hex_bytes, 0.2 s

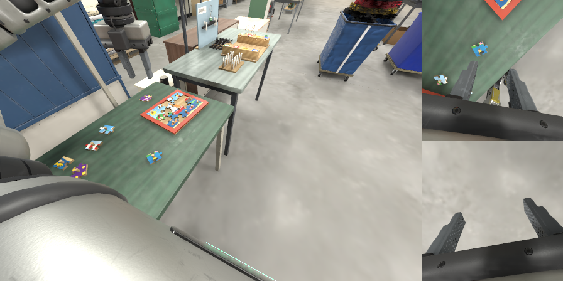R 462 230 82, 0 100 0, -27 0 96, 88. L -213 202 424, -1 100 0, 100 1 -3, 44. Base. Head 24 51. Camera 549, 0 78 63, 100 0 0

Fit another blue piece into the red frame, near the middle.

80080080080080080033A8017FB80080080080099385A8018AF800800
